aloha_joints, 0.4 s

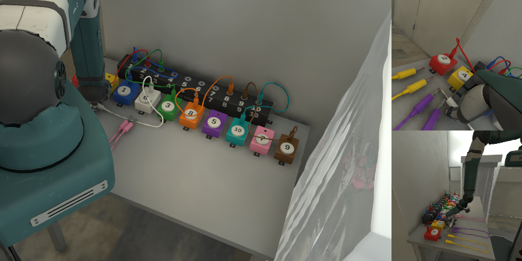R joints -54 89 87 -38 17, 350 448 736, -8 18 -98, 75 66 6, 8, tips 17 30 125, 15 63 126, 6 43 74. Torso joints 831. Base. Camera -12 -411 1653, 46 48 -75, 79 -60 9
[-0.950, 1.557, 1.522, -0.662, 0.291, 0.09, 0.017, 0.030, 0.125, 0.015, 0.063, 0.126, 0.006, 0.043, 0.074, 0.831, 0.000, 0.000, 0.000]

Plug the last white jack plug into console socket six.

[-0.977, 1.545, 1.509, -0.620, -0.122, 0.07, 0.014, 0.032, 0.124, 0.015, 0.063, 0.126, 0.006, 0.044, 0.074, 0.831, 0.000, 0.000, 0.000]
